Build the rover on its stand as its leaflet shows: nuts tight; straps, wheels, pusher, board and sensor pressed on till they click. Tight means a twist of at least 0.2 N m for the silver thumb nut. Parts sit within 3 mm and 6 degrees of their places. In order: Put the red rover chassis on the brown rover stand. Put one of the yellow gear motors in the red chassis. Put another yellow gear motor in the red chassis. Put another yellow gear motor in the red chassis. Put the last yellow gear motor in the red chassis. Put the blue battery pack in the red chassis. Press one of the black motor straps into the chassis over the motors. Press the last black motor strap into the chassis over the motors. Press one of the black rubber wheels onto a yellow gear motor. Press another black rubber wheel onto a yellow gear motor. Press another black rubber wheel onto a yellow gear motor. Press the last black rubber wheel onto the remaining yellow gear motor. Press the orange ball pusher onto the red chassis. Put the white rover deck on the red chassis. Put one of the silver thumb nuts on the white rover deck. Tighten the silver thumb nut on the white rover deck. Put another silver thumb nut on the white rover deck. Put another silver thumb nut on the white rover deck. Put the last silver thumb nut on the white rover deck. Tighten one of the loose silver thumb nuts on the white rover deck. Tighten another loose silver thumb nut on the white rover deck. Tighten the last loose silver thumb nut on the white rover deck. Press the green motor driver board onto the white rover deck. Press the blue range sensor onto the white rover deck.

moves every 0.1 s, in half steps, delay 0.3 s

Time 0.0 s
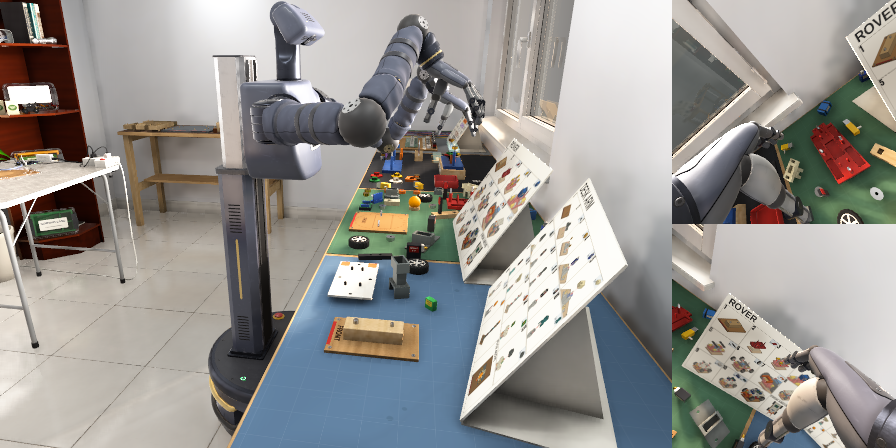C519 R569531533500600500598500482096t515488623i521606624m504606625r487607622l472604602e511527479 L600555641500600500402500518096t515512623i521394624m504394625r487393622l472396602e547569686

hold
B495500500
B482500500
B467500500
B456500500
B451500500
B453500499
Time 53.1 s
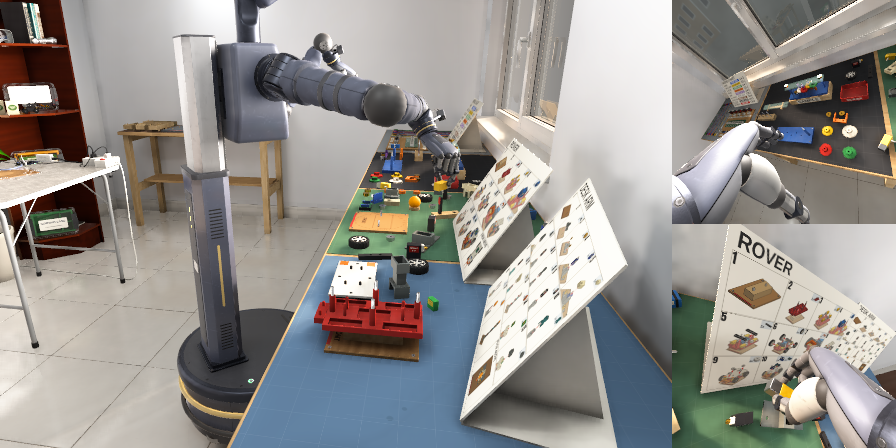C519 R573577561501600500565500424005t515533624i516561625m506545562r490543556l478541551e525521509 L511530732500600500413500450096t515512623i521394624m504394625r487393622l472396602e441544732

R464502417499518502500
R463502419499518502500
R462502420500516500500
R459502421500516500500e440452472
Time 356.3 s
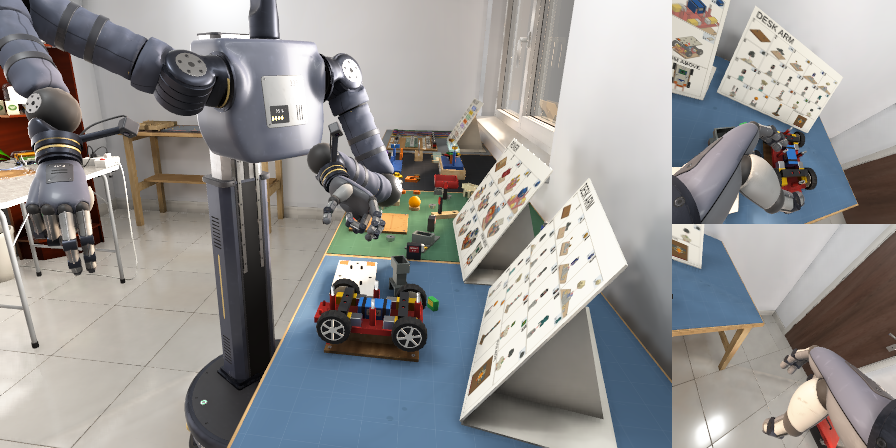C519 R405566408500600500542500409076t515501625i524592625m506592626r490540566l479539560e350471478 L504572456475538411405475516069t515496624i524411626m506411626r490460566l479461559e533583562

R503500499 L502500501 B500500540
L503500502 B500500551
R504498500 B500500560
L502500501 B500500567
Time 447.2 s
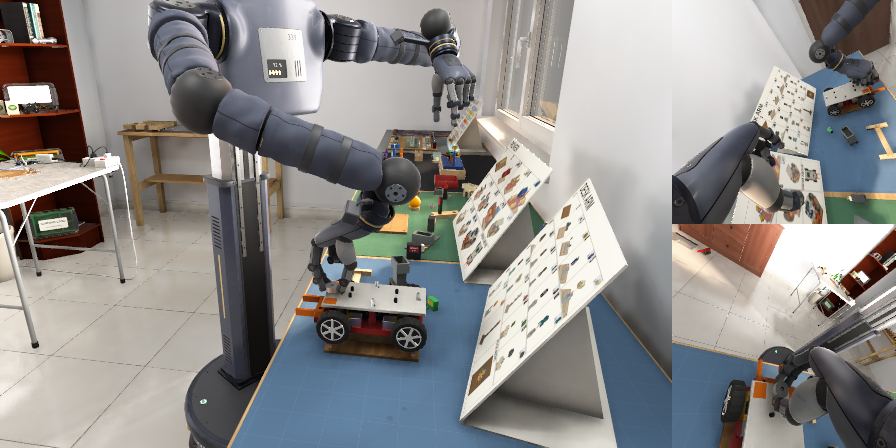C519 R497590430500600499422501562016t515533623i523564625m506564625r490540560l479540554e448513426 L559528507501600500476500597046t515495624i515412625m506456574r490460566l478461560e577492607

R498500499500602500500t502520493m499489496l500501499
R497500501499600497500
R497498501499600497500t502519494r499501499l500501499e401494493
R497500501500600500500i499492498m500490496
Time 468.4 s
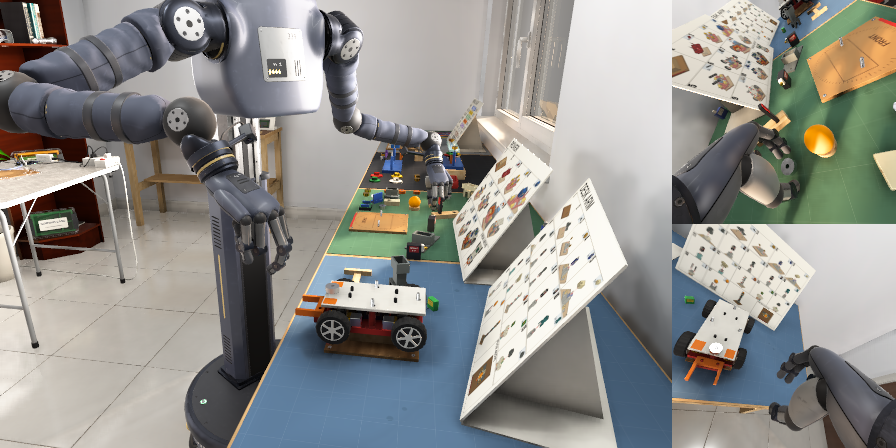C519 R470568407500600500586500449036t515521624i524572625m506572625r490540566l479540559e371514438 L581613623500600500485500599039t515481624i524426626m506426625r490460566l479461560e508543634

Lt500495500m500505500
Lt500495500i500507500m500505500
Lt500496500i500506500m500505500
L500500500t500495500i500507500m500505500
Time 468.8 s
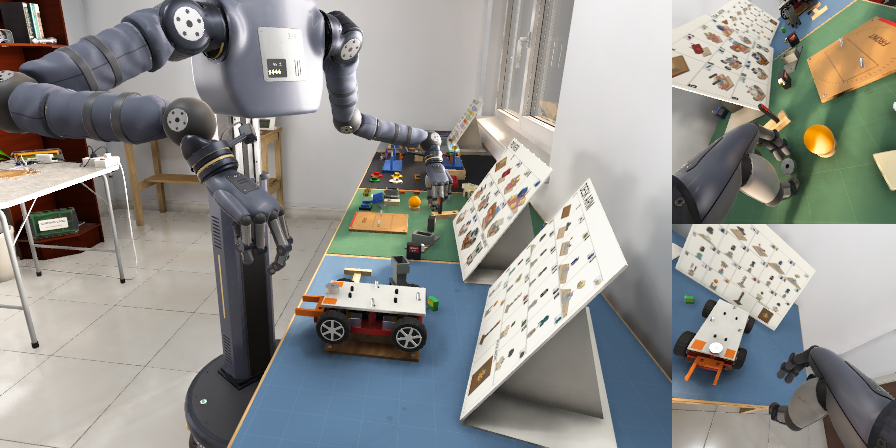C519 R470568407500600500586500449036t515521624i524572625m506572625r490540566l479540559e371514438 L581613623500600500485500599032t515477624i524430626m506430625r490460566l479461560e508543634

L499498502t500495500i500508499m500505500
L499496502t500495500i500507499m500505500
L500488500t500500499i500502499m500505500
L501474498t500497499i499502499m500501499
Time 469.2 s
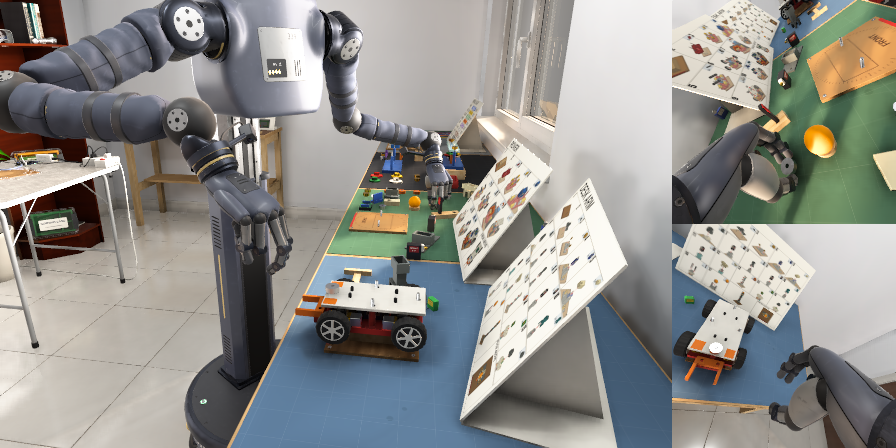C519 R470568407500600500586500449036t515521624i524572625m506572625r490540566l479540559e371514438 L581612623500600500485500599021t515472625i524436626m506436625r490460566l479461560e508543634

L500460500t501490498i499504499m500502499r500500499l500499499
L500454500t501485496i499507498m500503498r500500497l500500497
L500460500t501487497
L500476500m500505498r500500497l501500497
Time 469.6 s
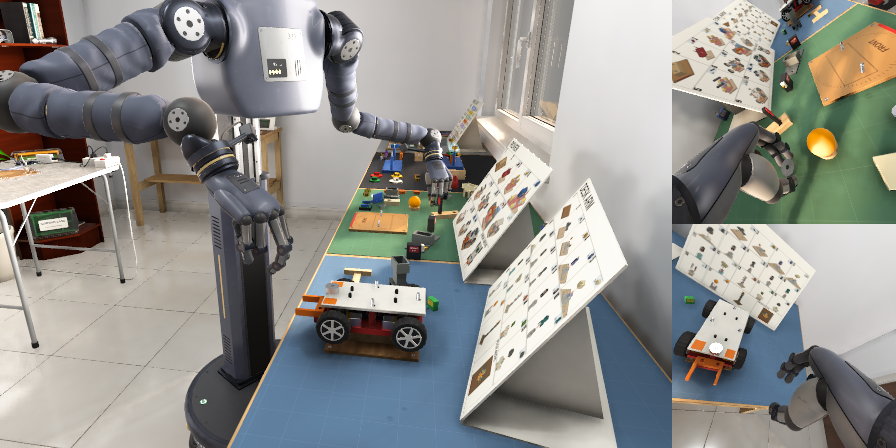C519 R470568407500600500586500449036t515521624i524572625m506572625r490540566l479540559e371514438 L581607623500600500485500599019t515473625i524438626m506439625r490460566l479461559e506541635

Lr500500497l501499497
Lr500500497
hold
Lt503488497i498508498r500500497l500500498
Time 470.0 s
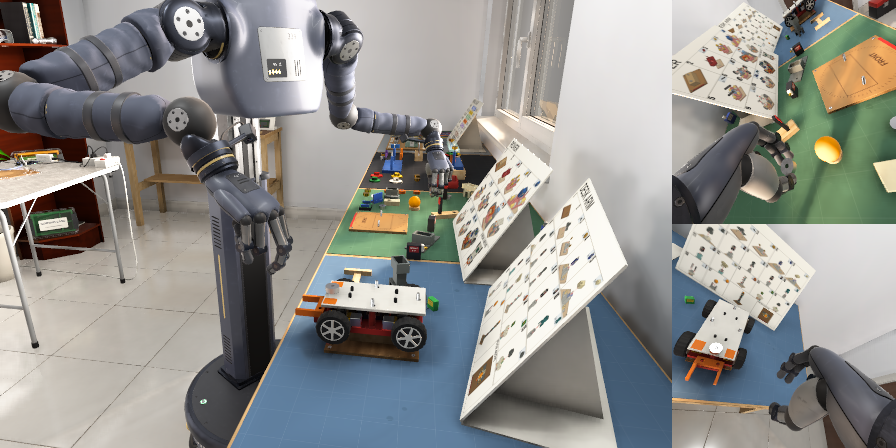C519 R470568407500600500586500449036t515521624i524572625m506572625r490540566l479540559e371514438 L581601623500600500485500599017t514471624i525438626m506438625r490460562l479461556e505540637

Ll500500498
Lm499506498l500500498
Lt502487497r500499498l500499498
hold
Li498509497
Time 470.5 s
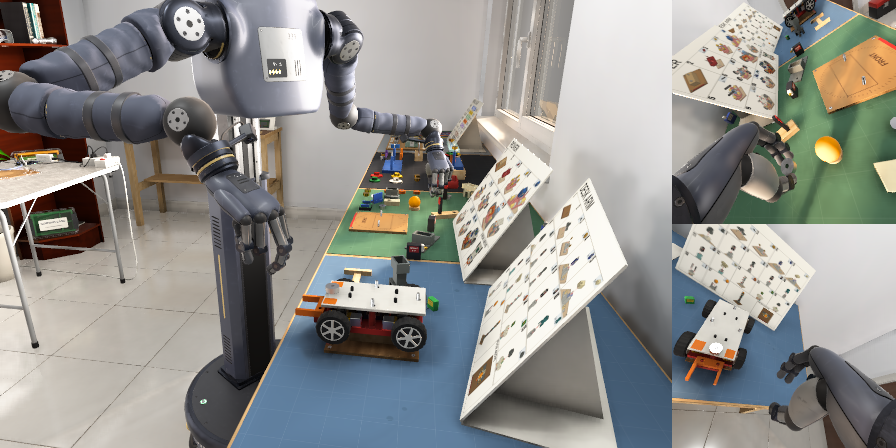C519 R470568407500600500586500449036t515521624i524572625m506572625r490540566l479540559e371514438 L581602623500600500485500599017t515471624i524438626m506439625r491460559l479460553e505540637

Lt502486496r499498499l500499499
L499494497m500505497
L496472491t502485496
L494446480r500499500
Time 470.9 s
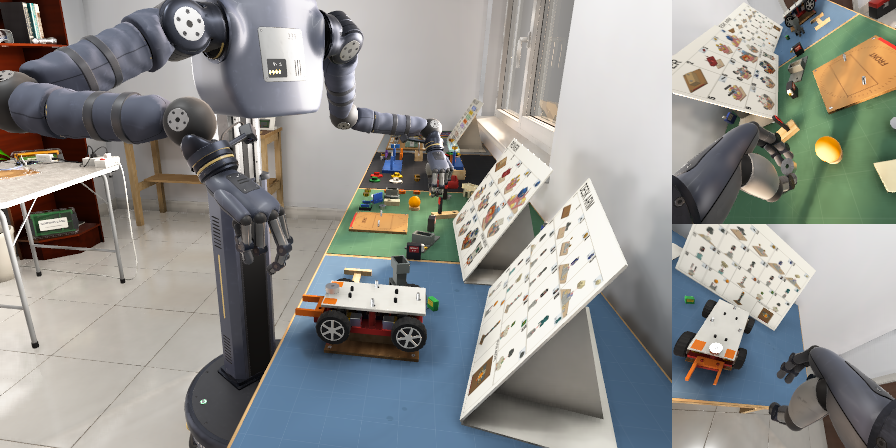C519 R470568407500600500586500449036t515521624i524572625m506572625r490540566l479540559e371514438 L581602623500600500485500599017t515471625i524438626m506439625r491459557l479459551e505540637

L488430458500502500500
L483428436t501484496i499509497m500506498
L481448416500504500500
R500500500 L481474401499506502500
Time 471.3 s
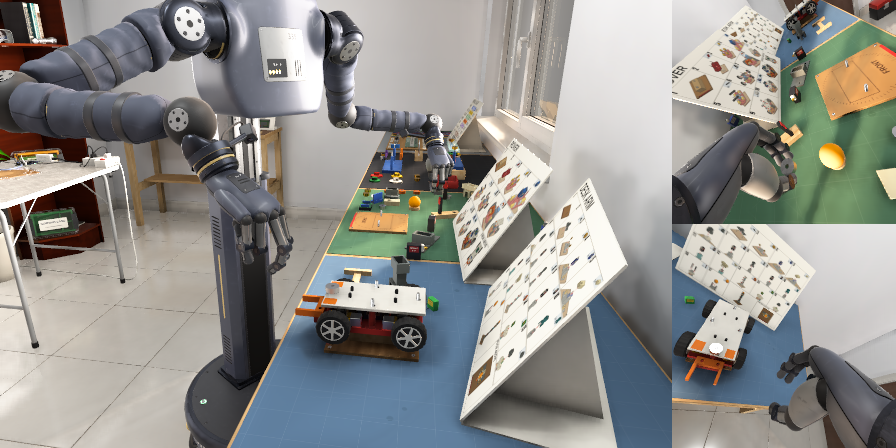C519 R470568408500600500586500449036t515521624i524572625m506572625r490540566l479540559e371514438 L580596621500600500485500599017t515471625i524438626m506439624r490458556l478458551e503538638

L482490392499504502500
L482496392500504500500
L480498391500506500500
L480496391
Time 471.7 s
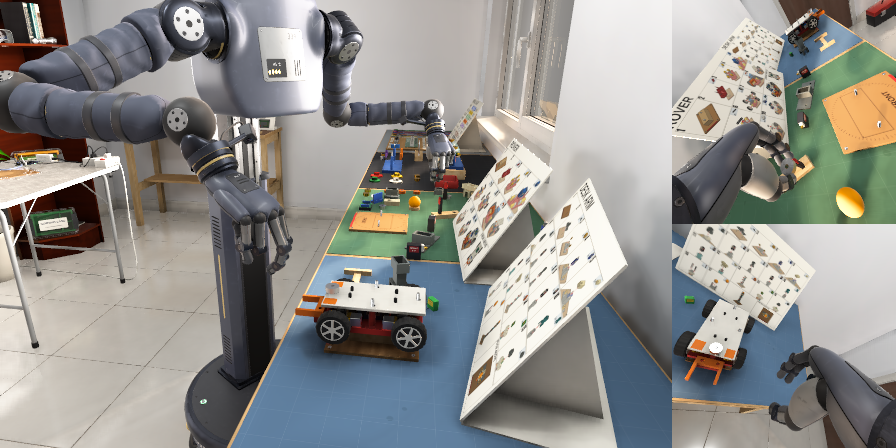C519 R470568408500600500586500449036t515521624i524572625m506572625r490540566l479540559e371514438 L576584600500600501489499599017t514471625i524439626m506439625r490457556l478458550e500540637

L482496392497504501500e519530469
L482498392497506501500t504485495
L480498391
L479498393500504500500
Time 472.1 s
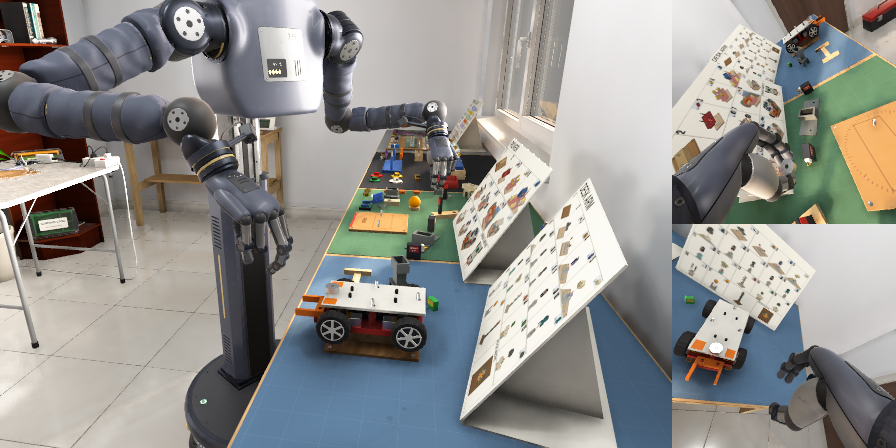C519 R470568408500600500586500449036t515521624i524572625m506572625r490540566l479540559e371514438 L572584579500600501491499600017t514471625i524439626m506439625r490457556l478458550e502543634

L478498395498506499500
L478498395498506499500e532532447
L477496397e530534439
L474496397499504502500e528532435
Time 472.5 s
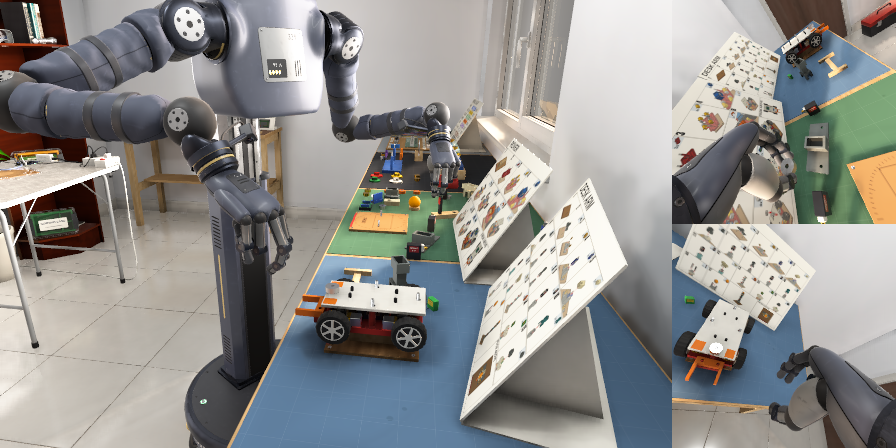C519 R470568408500600500586500449036t515521624i524572625m506572625r490540566l479540559e371514438 L567583556499600501495499600017t515471624i524439626m506439625r490457556l478458550e508549626

L473498399499506502500e525528433
L474498402498504499500e521526431
L471498405498504499500e518524429
L469498406498504499500t501485496i498510497e514522427
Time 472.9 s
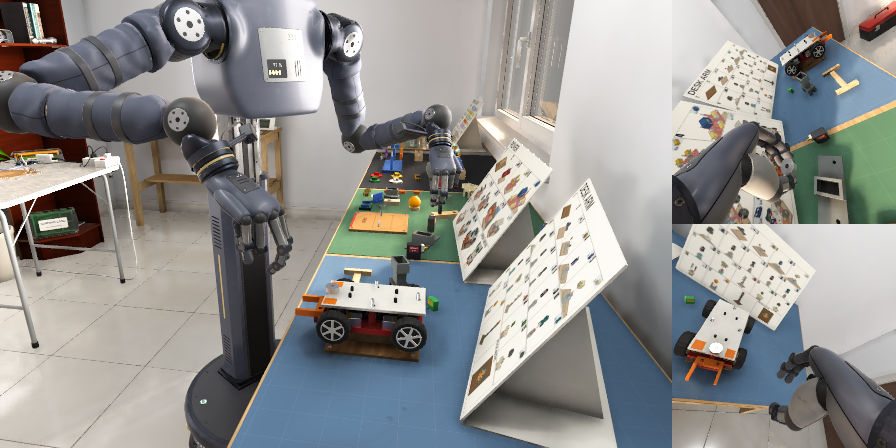C519 R470568408500600500586500449036t515521624i524572625m506572625r490540566l479540559e371514438 L562583533499600501499499600017t515471624i524439626m506439625r490457556l478458550e515556613

L468496407500504500500e511516425
L469496408499504502500e508512423
L468498410497506501500e504510425
L466498414e505506430
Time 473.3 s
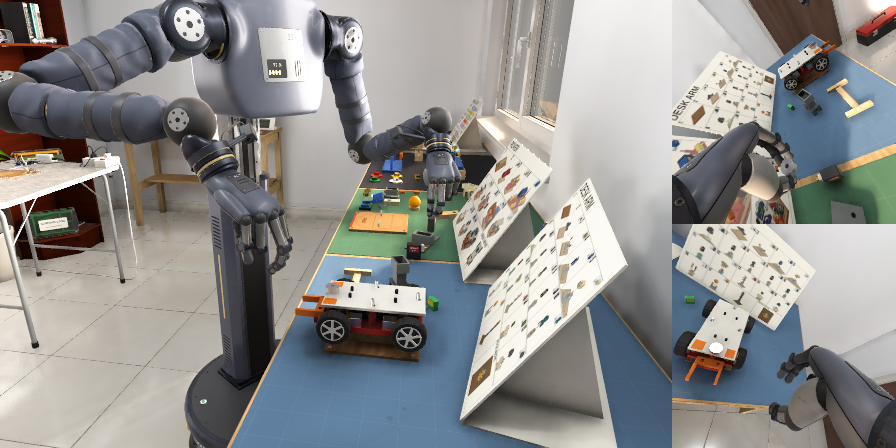C519 R470568408500600500586500449036t515521624i524572625m506572625r490540566l479540559e371514438 L555583511500600501502499600017t515471624i524439626m506439625r490457556l478458550e520562597

L465496415500504500500e522498441
L465498415500504500500e539490449
L466498418498504499500e538486450
L464498421498504499500e536484449
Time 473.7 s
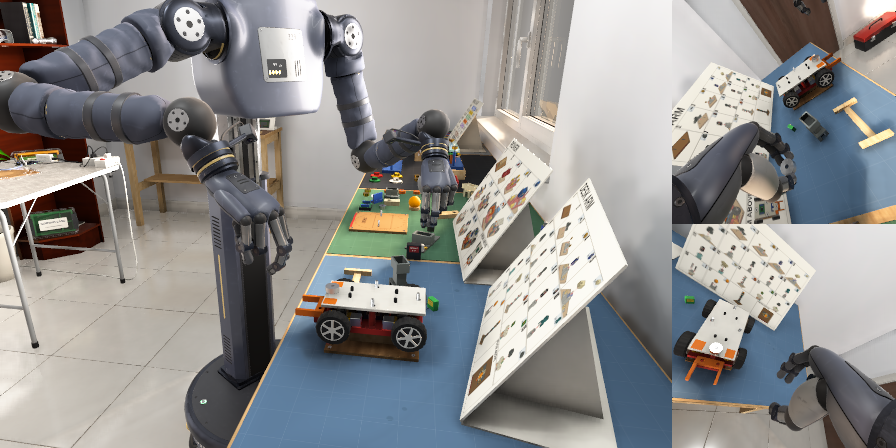C519 R470568408500600500586500449036t515521624i524572625m506572625r490540566l479540559e371514438 L548582491499600500506500600017t514471624i524439626m506439625r490457556l478458550e521564581

L461498422497504501500e537480448
L463498423499504502500e542474446
L463496423499504502500e549468443
L463498423e547462442
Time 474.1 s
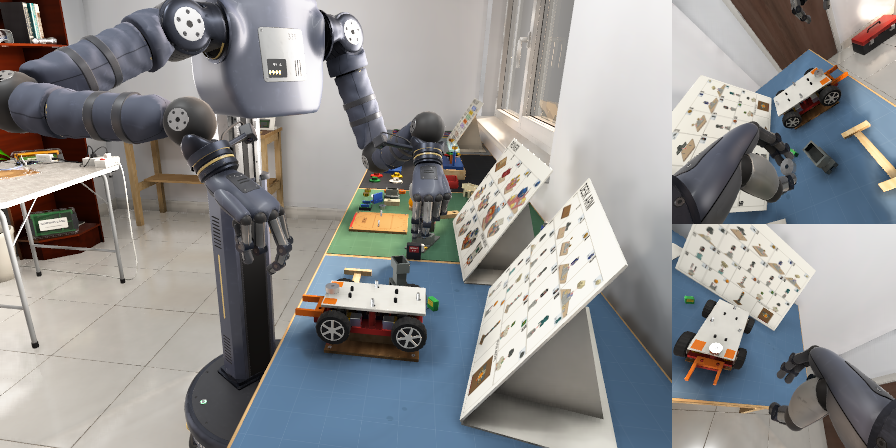C519 R470568408500600500586500449036t515521624i524572625m506572625r490540566l479540559e371514438 L539582471500600501509499600017t514471624i524439626m506439625r490457556l478458550e532560566

L463498426497504501500e529466438
L463498426e500476432
L462498425499504502500
L461496422500504500500
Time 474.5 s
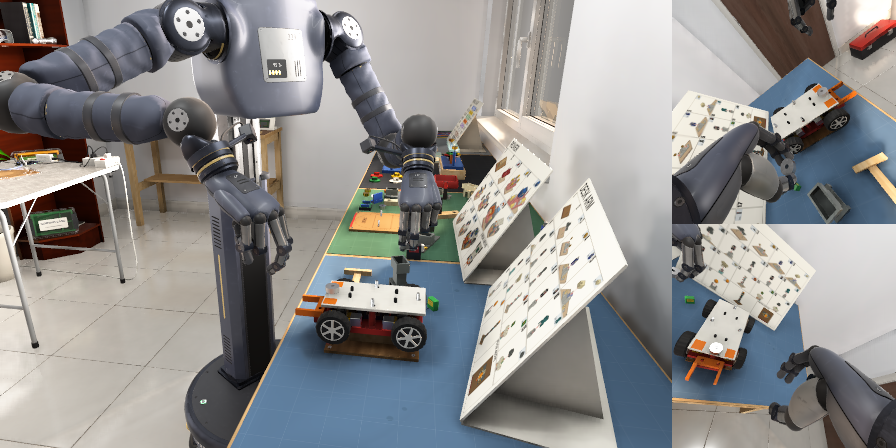C519 R470568408500600500586500449036t515521624i524572625m506572625r490540566l479540559e371514438 L532581456499600501511499599017t514471624i524439626m506439625r490457556l478458550e539554556

L463496423498504499500t503485496
L462498425498504499500e488462432
L461500427e502448431
L466504430497502501500e499446433
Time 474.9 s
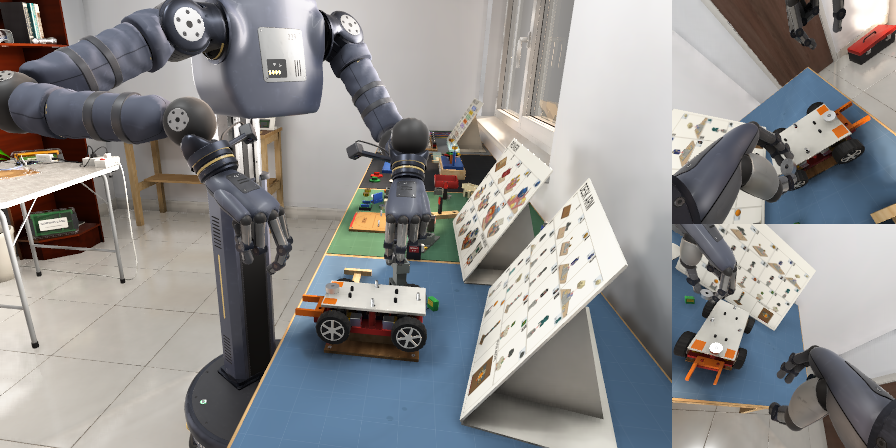C519 R470568408500600500586500449036t515521624i524572625m506572625r490540566l479540559e371514438 L523581439499600501515499599017t514471624i524439626m506439625r490457556l478458550e537549540

L476520450499504502500e494460452
L487532471e495476474
L496524488e497490489
hold
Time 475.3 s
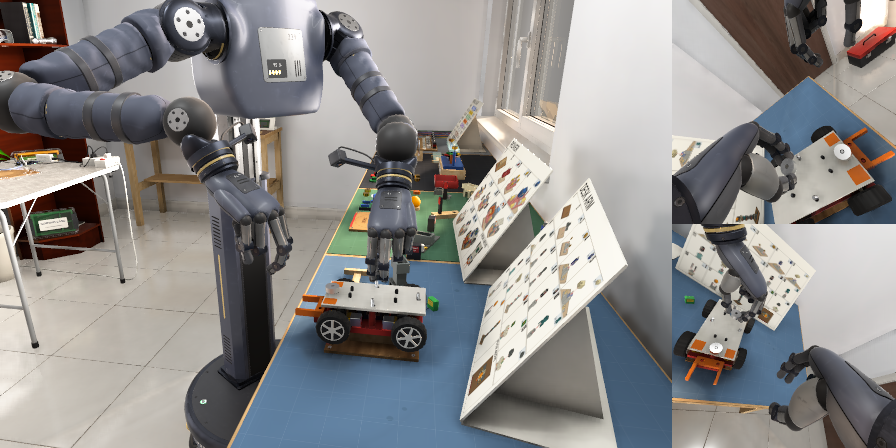C519 R470568408500600500586500449036t515521624i524572625m506572625r490540566l479540559e371514438 L515581423499600501517499598017t515471624i524439626m506439625r490457556l478458550e534538524

L501500503
hold
hold
hold
